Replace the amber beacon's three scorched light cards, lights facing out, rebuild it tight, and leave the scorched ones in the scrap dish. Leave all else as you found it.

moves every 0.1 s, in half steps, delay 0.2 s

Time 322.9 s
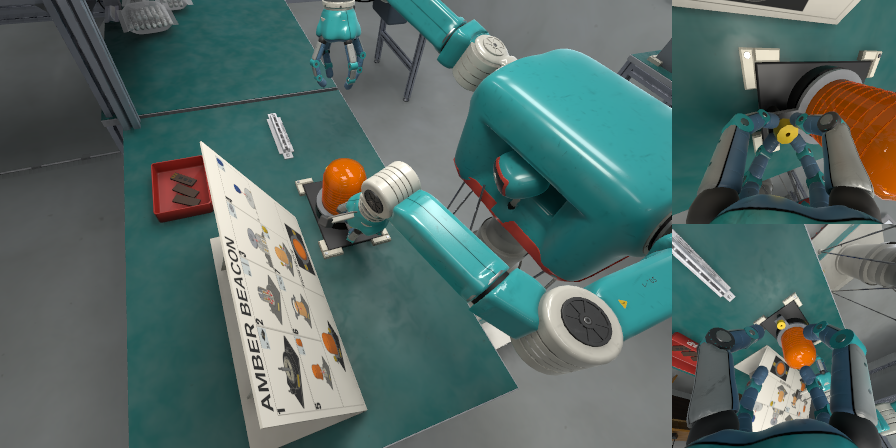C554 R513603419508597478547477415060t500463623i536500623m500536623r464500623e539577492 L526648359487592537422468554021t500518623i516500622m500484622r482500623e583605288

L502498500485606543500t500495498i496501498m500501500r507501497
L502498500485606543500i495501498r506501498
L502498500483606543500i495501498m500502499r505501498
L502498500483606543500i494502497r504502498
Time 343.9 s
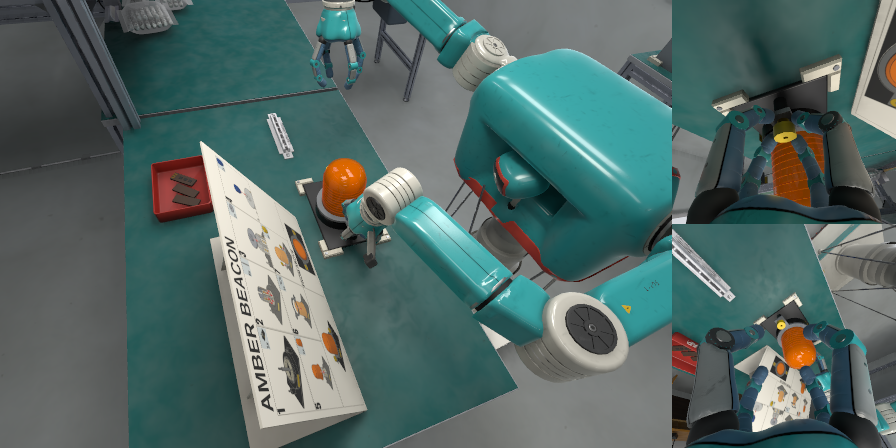C554 R513603419508597478547477415060t500463623i536500623m500536623r464500623e539577492 L526648359487591539422514439025t500520623i522500623m500481623r479500623e584604287

L502496500485590537500i495500498m500504498r505500498
L502498500485600539500t500499500i497500499m500503499
L502498500485602541500i499500500
L502498500485600541500m500501500
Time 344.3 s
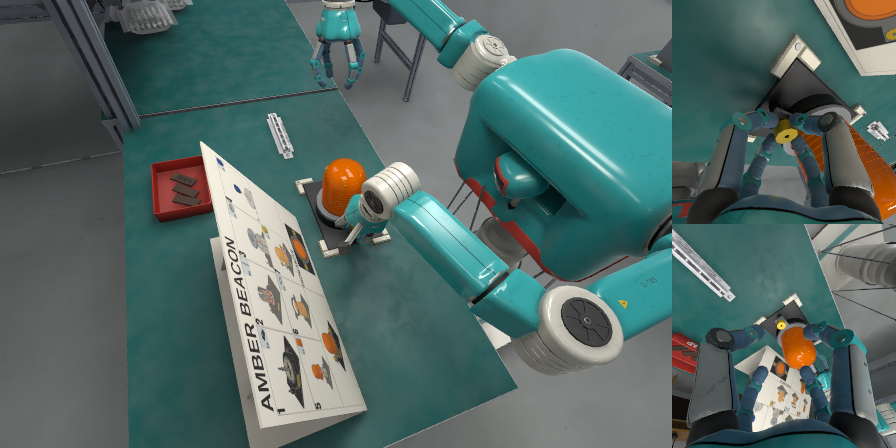C554 R513603419508597478547477415060t500463623i536500623m500536623r464500623e539577492 L526648359487592536401488497021t500518622i517500622m500483621r480500623e583605288

L502498500487600540500
L502496500485600539500r504500499
L502496502485600539500t500497498r503500499
L502496502485600541500
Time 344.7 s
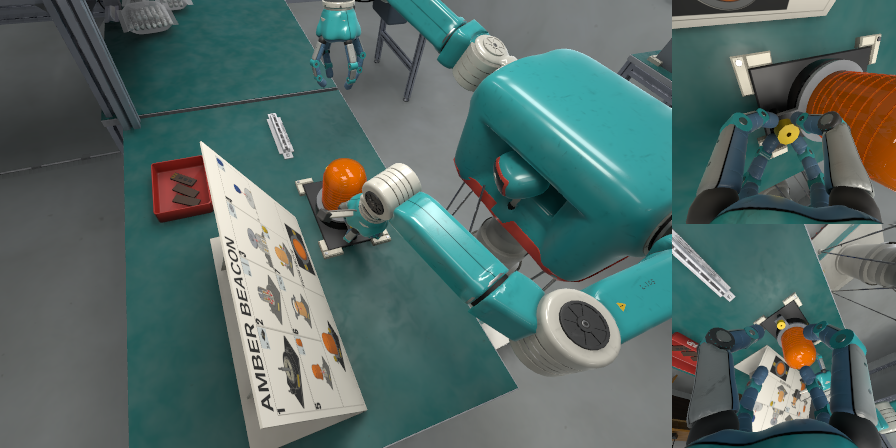C554 R513603419508597478547477415060t500463623i536500623m500536623r464500623e539577492 L526648359487592536432465564023t500520623i517500622m500483621r481500622e583606288

L502498500487600540500t500495497i498500499r502501499
L502498500487600538500t500495498r501501500
L502496500485600539500i497500499m500502500r501501500
L504496500485600541500t500495498i496501498m501503499r502501500
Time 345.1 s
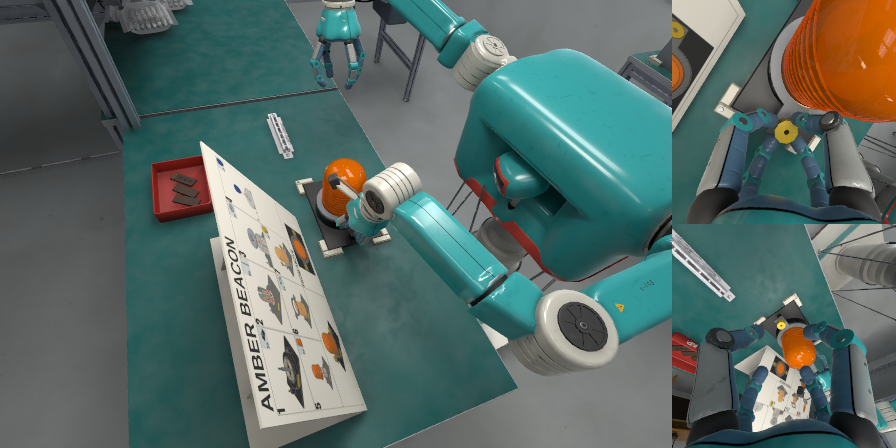C554 R513603419508597478547477415060t500463623i536500623m500536623r464500623e539577492 L526648359486592537504464593023t500519622i517500622m500483622r482500622e583607288

L504498500485602541500i496501498m501503499r502502499
L502498498485600541500i495501498m501504499r502502500
L502496500485600541500i493501497m501504499r501502500
L502496500485600539500i493501497m501504499r500502500
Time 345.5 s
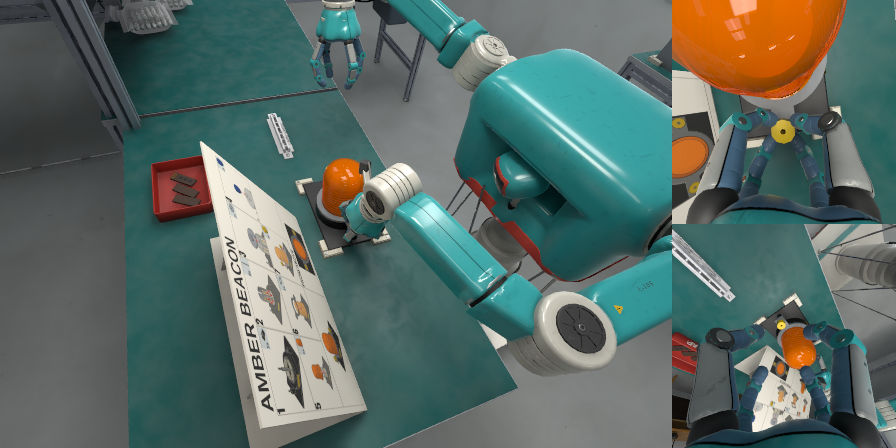C554 R513603419508597478547477415060t500463623i536500623m500536623r464500623e539577492 L526649359486592537575485565021t500517622i519500622m500483622r483500621e583607288

L502496500485600539500i493501497m502504498r501502500
L502496498485600539500i493501497m502504498r501502500
L502498498487598538500t500499500i494501497m502503498r500501500
L502498500489586534500i495500497m502503498r500501500
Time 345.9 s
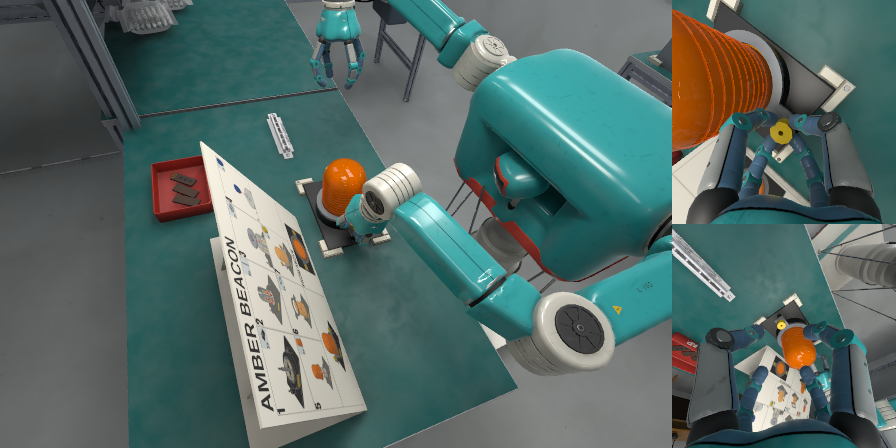C554 R513603419508597478547477415060t500463623i536500623m500536623r464500623e539577492 L526648359487592537599515498020t500516621i519500623m500483623r483500622e583608288

L502498500491566526500i494500497m502504498r500501500
L502498500495536516500i493500497m502506498r501501500
L502498498498514506500i494500498m502505498r501501500
Lm503506498r502501500
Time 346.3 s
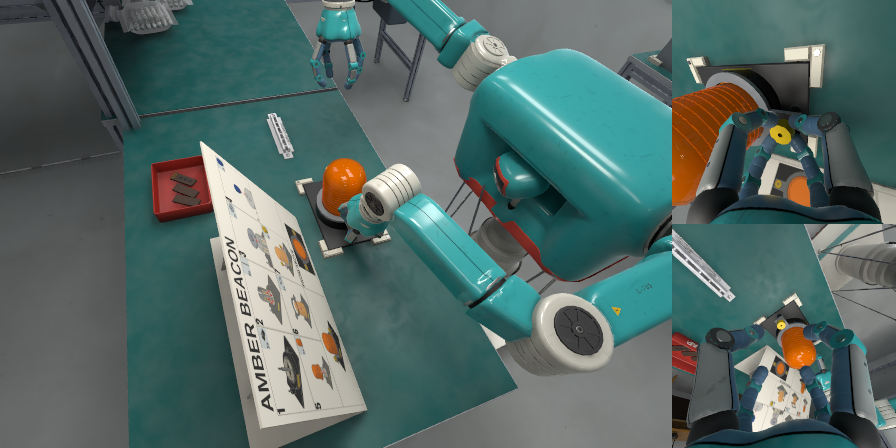C554 R513603419508597478547477415060t500463623i536500623m500536623r464500623e539577492 L526648359487592537582532452021t500516621i518500622m500482623r482500622e583608288

Lm503507497r502501499
L502498500500498500500i495500498m502505498r502500499
L502498498502494500500i498500499m501502499r501500499
L502498498506492500500t500501500i501500500m500499500r499500500
L502498498510488498500t500503500i502500500m500498500r497500500
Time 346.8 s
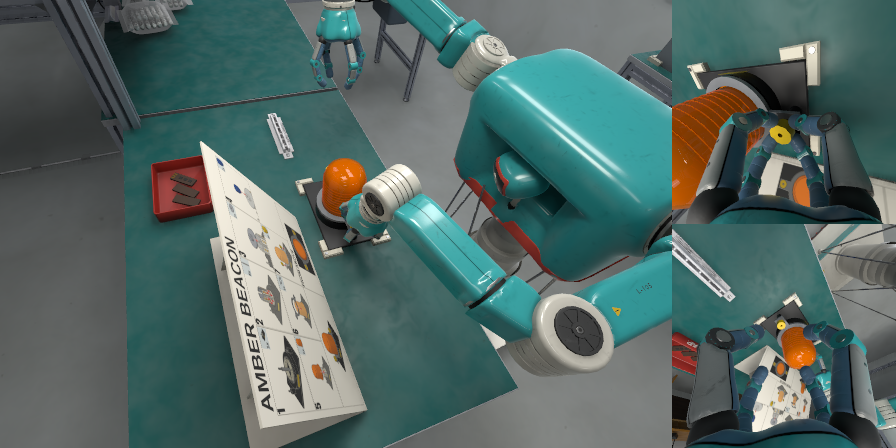C554 R513603419508597478547477415060t500463623i536500623m500536623r464500623e539577492 L526648359487592538581532451021t500516621i518500622m500482623r482500622e584609288

L502498500512482496500t500504500i503500500m500497500r496500500
L502496500512470490500t500504501i503500500m500497500r495500501
L502498500513458482500r496500501
L500498500515436471500t500502500i501500500r496500501
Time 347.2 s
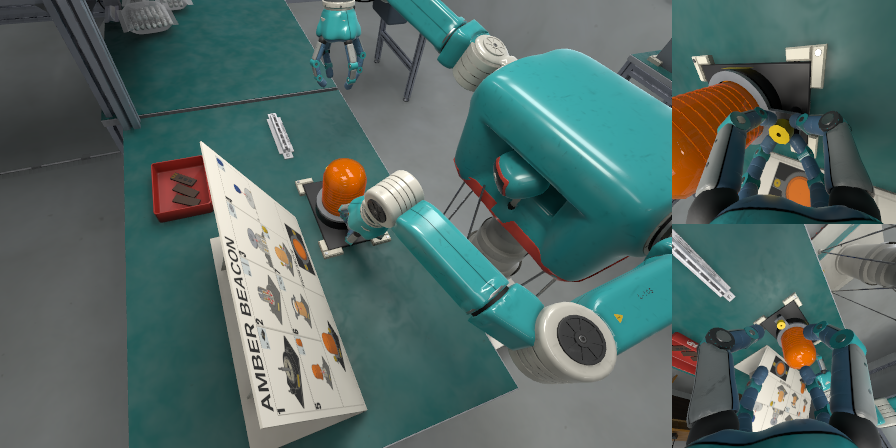C554 R513603419508597478547477415060t500463623i536500623m500536623r464500623e539577492 L527648359485589542587533463026t500519621i520500622m500479623r481500622e585611285

L502500500517420461500r496500501
L502500502515416459500r495500502
L502500502515420461500r495500502
L500498502515424463500r498500500
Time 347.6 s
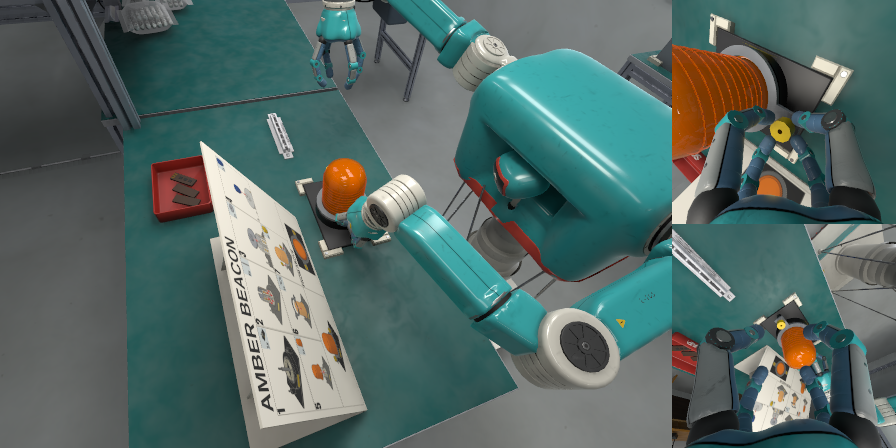C554 R513603419508597478547477415060t500463623i536500623m500536623r464500623e539577492 L526648359484588545598512513031t500521621i522500622m500477623r479500622e585611284

L502496500515426463500t500501501m500499500
L502496500513426464500
L502496500513426464500
L502496502513432466500i501500500
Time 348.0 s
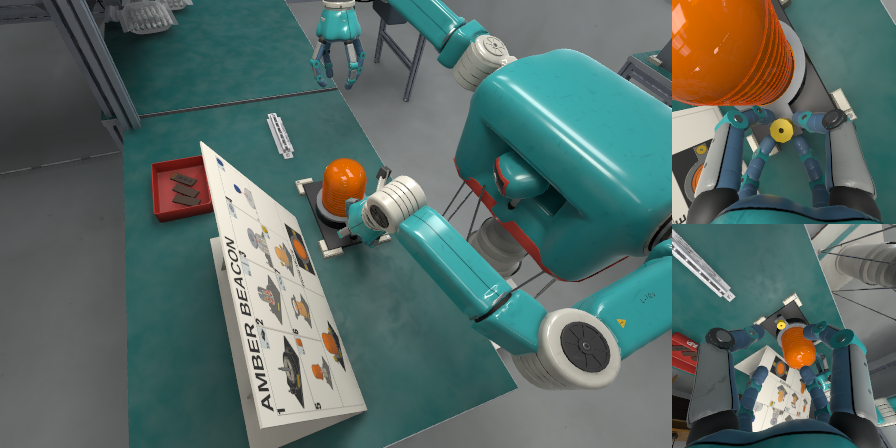C554 R513603419508597478547477415060t500463623i536500623m500536623r464500623e539577492 L526648359483588544576483563032t500522622i522500622m500477623r476500623e585610284

L500498502511442472500t500501500
L500498502505466484500
L502498502502488494500
hold
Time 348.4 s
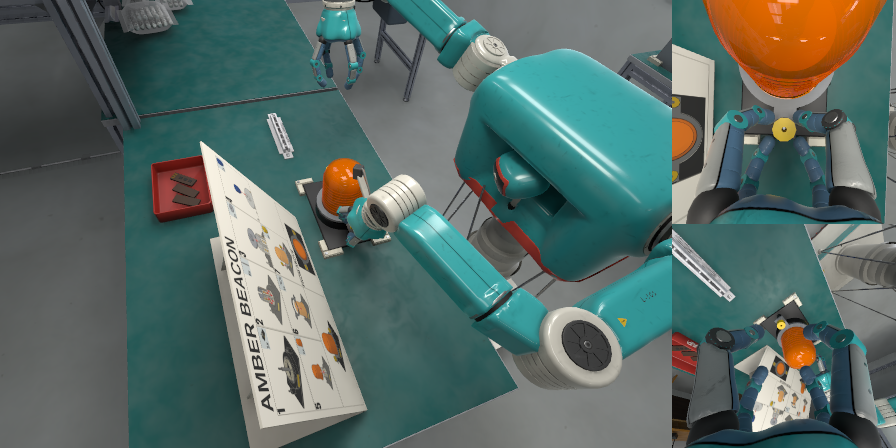C554 R513603419508597478547477415060t500463623i536500623m500536623r464500623e539577492 L526648359483588544534463587033t500523622i523500622m500476623r475500623e585610284

Lm500499499
Lt500498501i498500501m500505500r503500501
L502498502496506502500t500497501i497500501r504500501
L502498502492512504500m500505500r504500500
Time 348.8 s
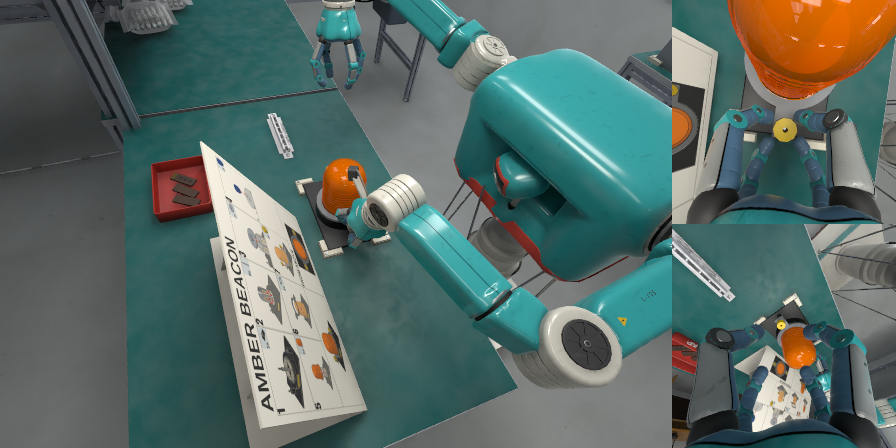C554 R513603419508597478547477415060t500463623i536500623m500536623r464500623e539577492 L526648359484588544532463587034t500523622i523500622m500475623r476500623e585610284

L502498504490518506500t500498500i497500500r501500499
L500498504488526508500t500497498i495500498m500507497r506500497
L500498502486540514500t500496498i494500497m500509497r508500497
L500498502485554521500m500508497
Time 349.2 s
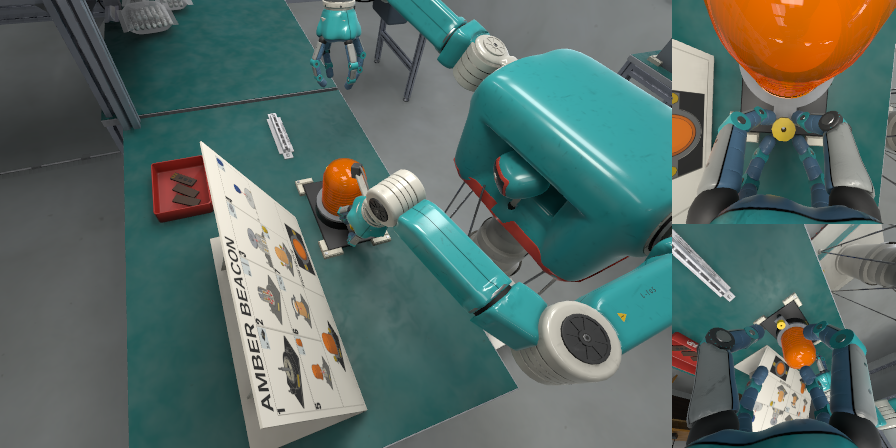C554 R513603419508597478547477415060t500463623i536500623m500536623r464500623e539577492 L527648359485591539544470585029t500520623i521500623m500477624r477500623e584608286

L500498502487564524500
L500496502489568526500t500498499
L502496502491566526500m500501499
L502496502493558524500r504500499
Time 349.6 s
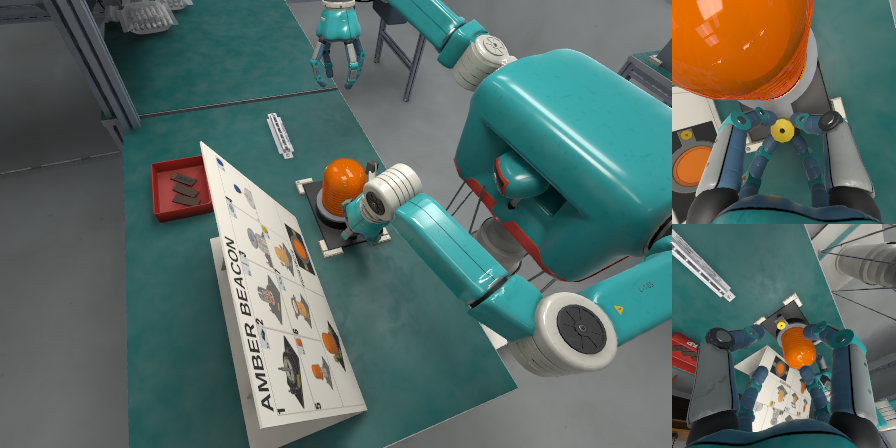C554 R513603419508597478547477415060t500463623i536500623m500536623r464500623e539577492 L526649359486592537580488559022t500519622i520500622m500484621r479500623e584607288

L504496502494536514500
Li493500497
Li495500498r504500498
Lt500500501i496500499m500501500r503500499
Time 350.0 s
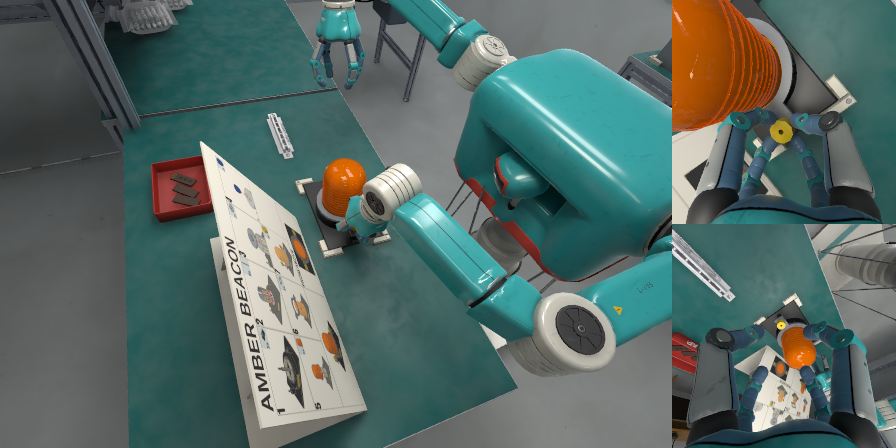C554 R513603419508597478547477415060t500463623i536500623m500536623r464500623e539577492 L526648359486592537594500535022t500518622i520500622m500482621r481500622e583608288

L502496500500502502500t500498499i493500497m500504498r506500497
L502496500500508504500t500493497i486500494m500511495r513500494
L502498500498516506500i485500493m500512494
L502496500496530512500i484500492m500512494r514500493
L502496502493548520500t500493496i482500491m500514493r516500492
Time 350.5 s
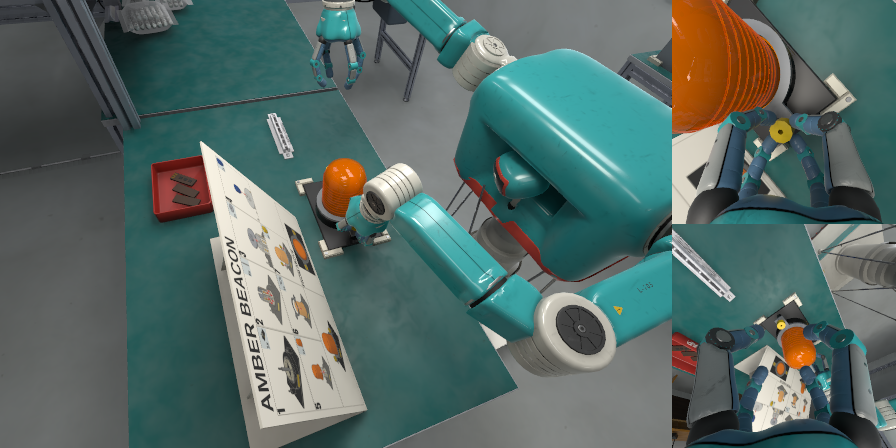C554 R513603419508597478547477415060t500463623i536500623m500536623r464500623e539577492 L526649359486592537595502531020t500516621i520500623m500483621r482500622e584608288

L502496502489574528500t500491495i480500489m500516491r516500491
L502496500487590534500t500490495i480500489m500517491r513500493
L502496500489586534500
L502496500491566526500m500518490
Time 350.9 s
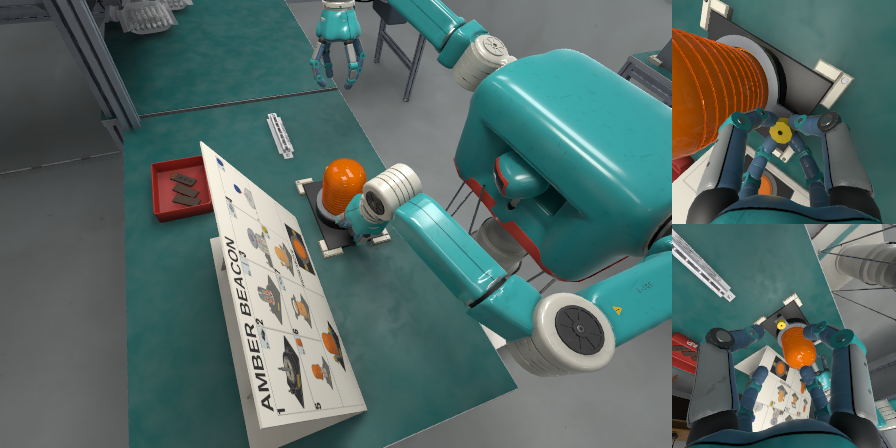C554 R513603419508597478547477415060t500463623i536500623m500536623r464500623e539577492 L526649359487592537598519489019t500515620i518500622m500483621r485500620e583608288

L502496500495538516500
Lt500492496i482500490m501519488
hold
hold
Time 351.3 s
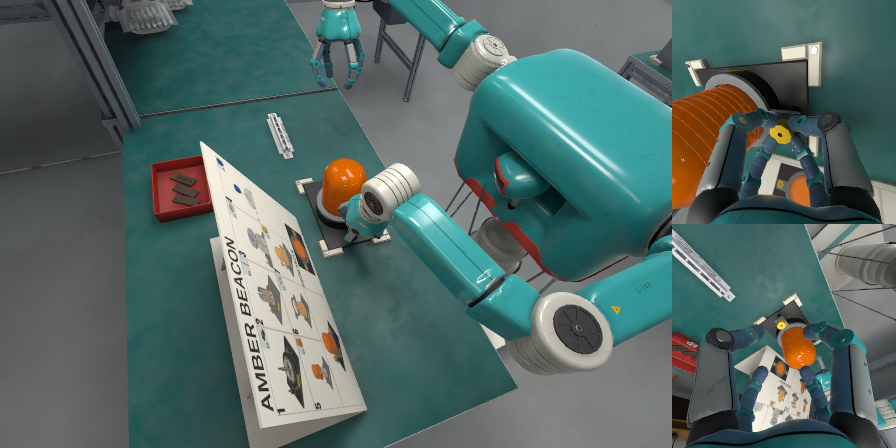C554 R513603419508597478547477415060t500463623i536500623m500536623r464500623e539577492 L526649359487592537581531451019t500515620i517500621m500483622r485500621e583608288

L502496500504498502500t500496498i491500496m500510495r507500497
L502496498508494500500t500500501i499500500m500500501r501500500
L504498498510488500500t500501500i501500500m500498500r499500500
L502498500510482498500t500503500i502500499m500498499r497500499
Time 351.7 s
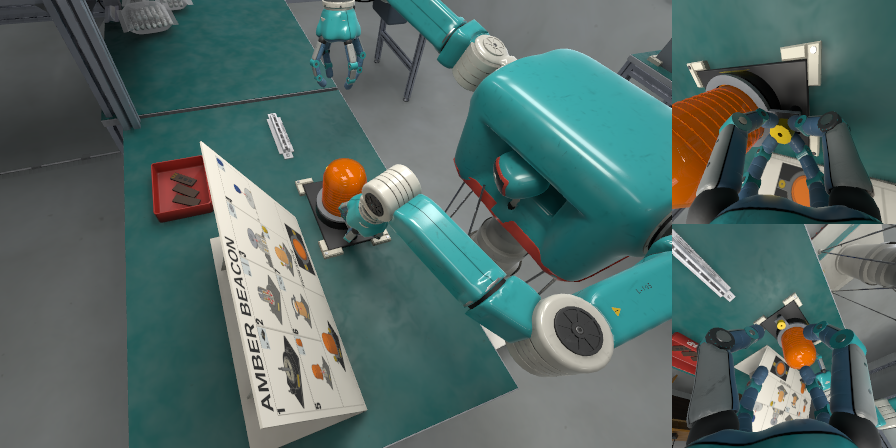C554 R513603419508597478547477415060t500463623i536500623m500536623r464500623e539577492 L526648359487591539583532454020t500515620i518500622m500482622r484500621e584609287

L502498500512472490500i502500500m500498499
L502498500515458481500i501500500r498500500
L502498500515436471500i501500500
L502496500515418461500
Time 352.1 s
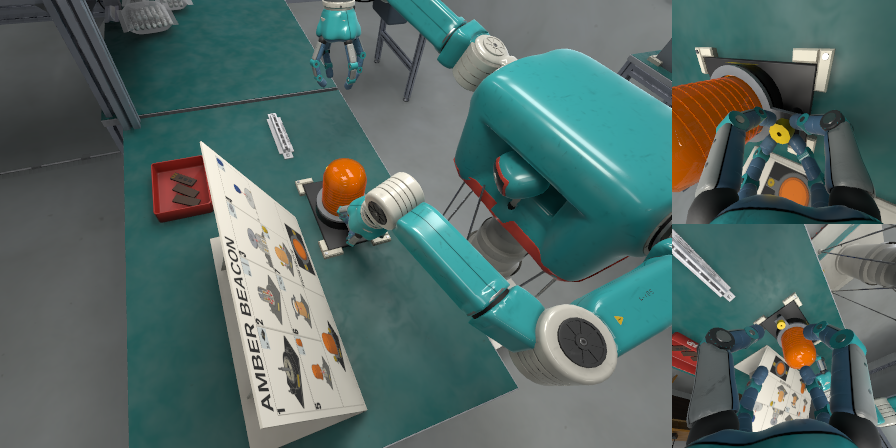C554 R513603419508597478547477415060t500463623i536500623m500536623r464500623e539577492 L526648359485588544592529475026t500518620i521500622m500479622r482500620e585611285

L500496500517410457500
L500498500518406455500
L502498500516406453500
L502498502516406453500
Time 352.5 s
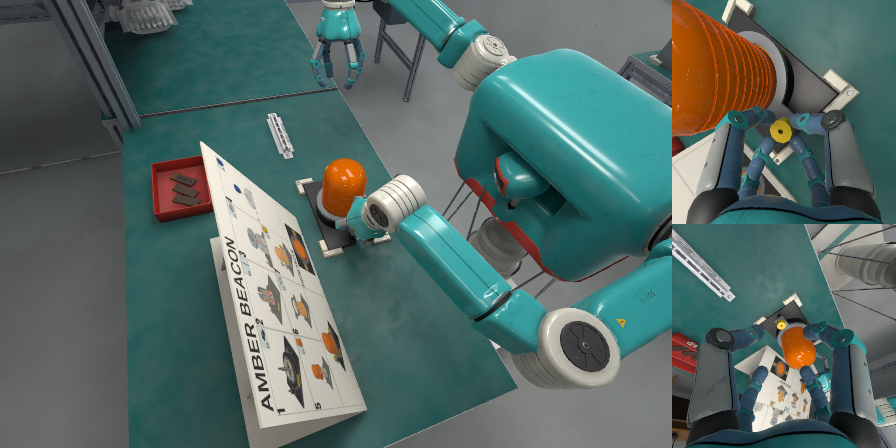C554 R513603419508597478547477415060t500463623i536500623m500536623r464500623e539577492 L526648359483588545592498539026t500518620i522500622m500479622r482500621e586611284

L500498502516404453500
L500496500518404453500i499500500
L502496500518406453500
L504498500516406453500t500498499m500503499
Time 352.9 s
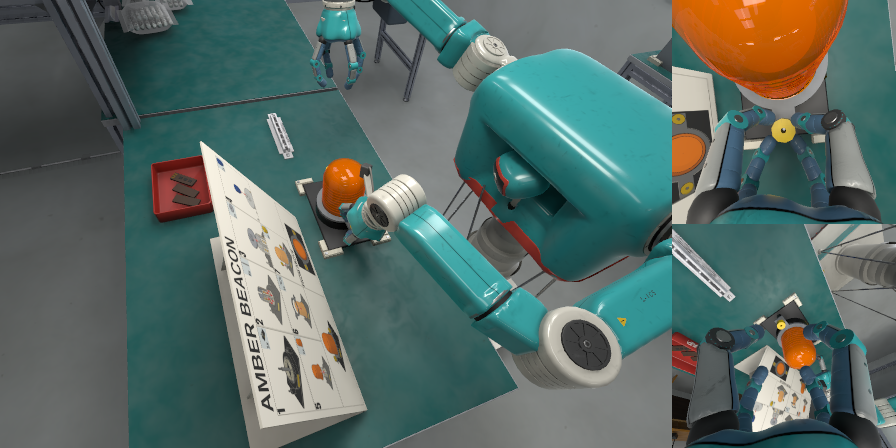C554 R513603419508597478547477415060t500463623i536500623m500536623r464500623e539577492 L526648359483588544540465585030t500520621i522500622m500476623r481500621e585610284

L500498502516406453500t500496499
L500498500516408455500
L502498500515420459500
L502498498511436468500t500497499
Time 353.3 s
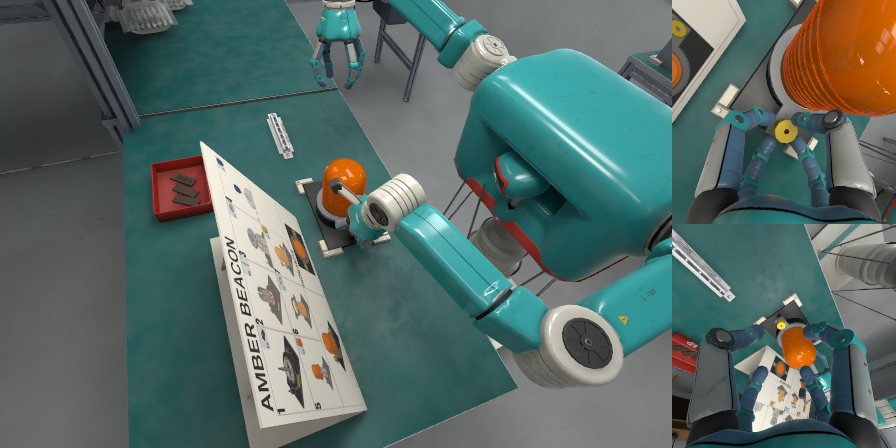C554 R513603419508597478547477415060t500463623i536500623m500536623r464500623e539577492 L526648359484588544466453581027t500520621i521500622m500479622r481500621e585609284

L500500498505464482500
Lt500496498
L502498502500498500500t500495498
Lm500503499r501500499
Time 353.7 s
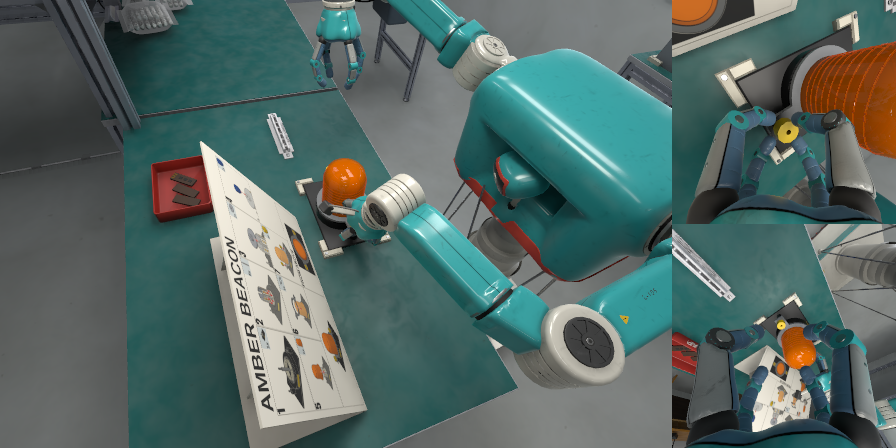C554 R513603419508597478547477415060t500463623i536500623m500536623r464500623e539577492 L527648359484589544437457564029t500520621i521500622m500477622r480500621e585609284

hold
Lt500503502i499500502m500499501r496500502
L500498500496506502500t500504502i498500501
L500498502492512502500i497500501m500498501r496500502
L500498502490518506500t500498500i497500499m500504499r502500500
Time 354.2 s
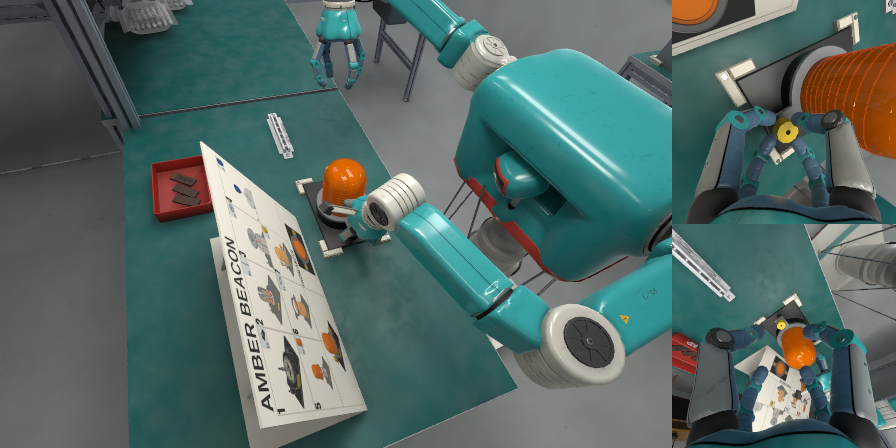C554 R513603419508597478547477415060t500463623i536500623m500536623r464500623e539577492 L527648359484589543437457565031t500521622i521500623m500477623r479500622e585608285

L502496502490524508500t500495498i494500497m500508497r507500497
L502496500486538514500t500498500i499500500m500503500r503500500
L502496502485554521500t500501501m500503501r503500501
L502496502485568527500t500498499i499500500m500501500r501500500
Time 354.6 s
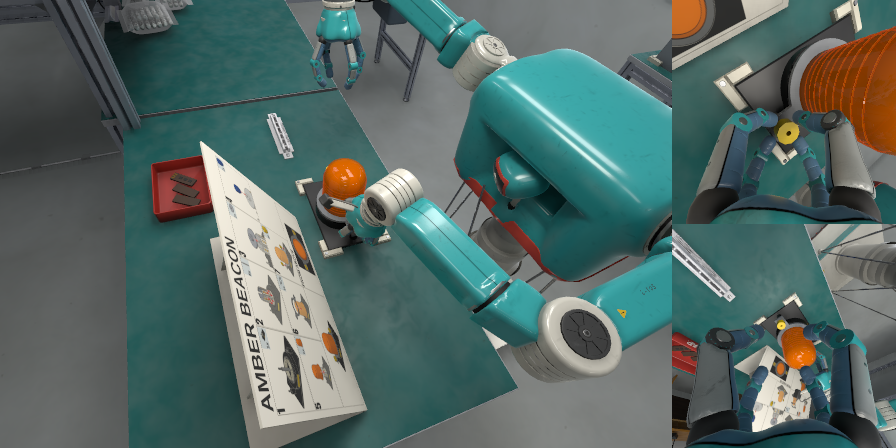C554 R513603419508597478547477415060t500463623i536500623m500536623r464500623e539577492 L526648359486591539450459577028t500521622i517500622m500480622r481500622e584607287

L502498500487578530500t500496499i495500499m500503499r503500499
L502498502489582532500i494500498m500504498r503500498
L502498502489582532500i496500498
L502496502489582532500t500496499i496500499
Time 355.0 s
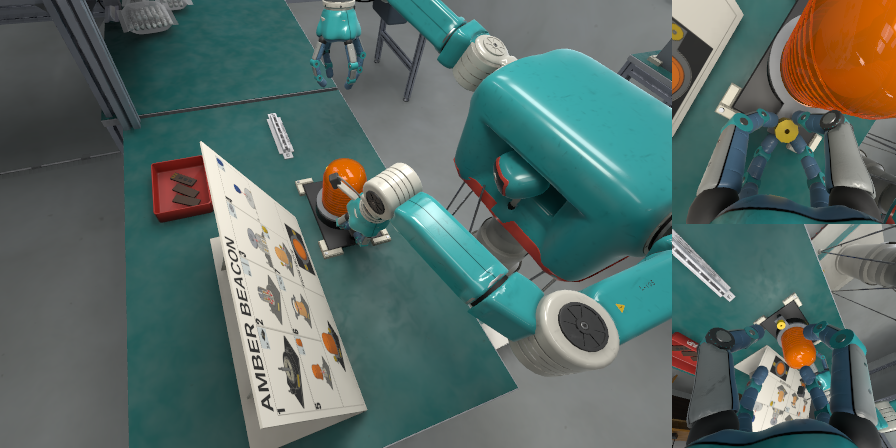C554 R513603419508597478547477415060t500463623i536500623m500536623r464500623e539577492 L526649359486592536504464593028t500521623i517500623m500480623r482500622e584607288

L502496504489584532500t500495498i496500498m500507497
L504496504489584532500t500494498i495500498r502500500
L504496502487582532500i492500497
L502498500489574530500t500498499i494500497m500500501r501500500
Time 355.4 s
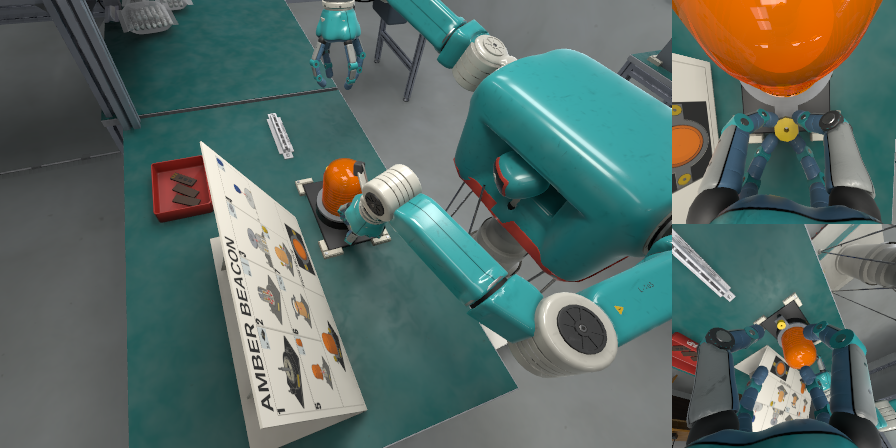C554 R513603419508597478547477415060t500463623i536500623m500536623r464500623e539577492 L526648359486592537563480575022t500519623i518500623m500484621r483500621e583607288

L502498500491562524500r503500499
L504498500494538514500t500497499i493500497m500501500
Li491500497m500503499
Li490499496m500504498r503500499
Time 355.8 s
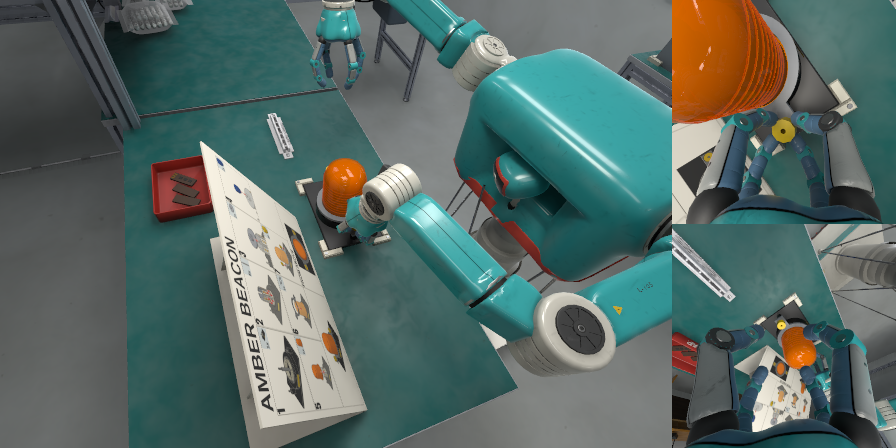C554 R513603419508597478547477415060t500463623i536500623m500536623r464500623e539577492 L526649359486592537594500535022t500519622i519500623m500483622r483500622e583608288

Li490499496r503499499
L502496498500500500500t500497499i488499494m501506497r506499498
L502496498500506502500t500492496i481499490m501513493r512499494
L502496498498516506500t500488494i475499485m501519489r518499490
L502496498494530512500i475499485m501518489r518499490
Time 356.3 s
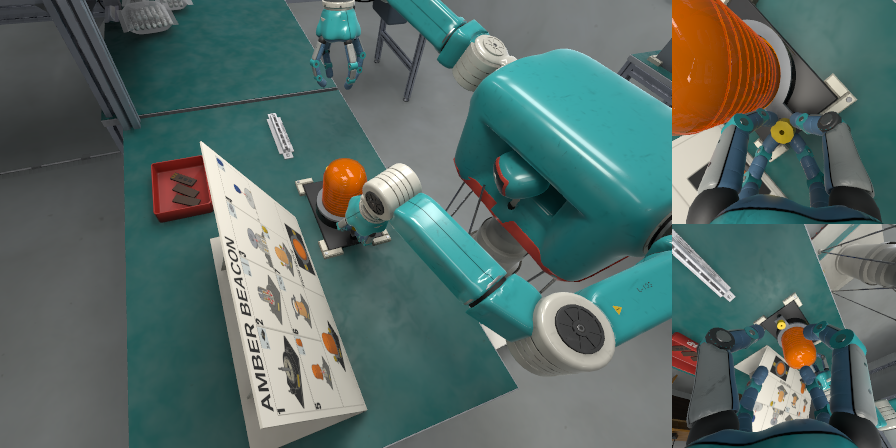C554 R513603419508597478547477415060t500463623i536500623m500536623r464500623e539577492 L526649359487592537595501532021t500518622i518500623m500484621r483500622e583608288

L502496498493546520500i475499485m501517490r517499491
L502496498489572530500i476499485m501517490r516499491
L502496498487590536500i476499485m501517490r516499492
L502496498487584532500i476499485m501518489r516499492
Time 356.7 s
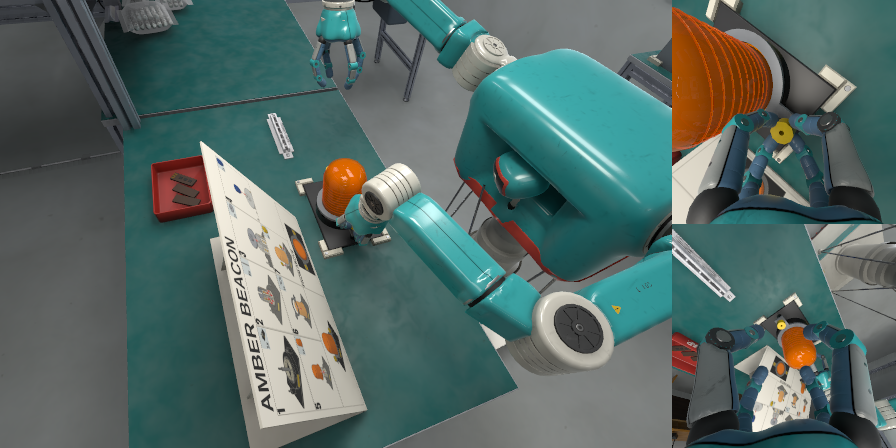C554 R513603419508597478547477415060t500463623i536500623m500536623r464500623e539577492 L526649359486592537599513505018t500517622i517500623m500485621r485500621e583608288

L502496498491568526500i476498485m501519488r516498491
L502496498495540516500t500491496i477498486m501520488r517498491
Li477498487m501520488r517498491
Li478498486m501520487r517498491
